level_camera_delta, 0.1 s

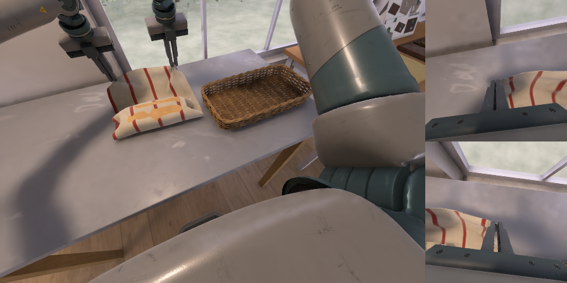R -165 345 634, -9 97 22, 92 0 39, 8. L -394 354 541, -9 97 22, 92 0 40, 3. Base. Camera 453, 0 83 56, 100 0 0

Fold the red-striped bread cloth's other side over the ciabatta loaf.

R519449455494500497497 L517452459494500498503 B500500500
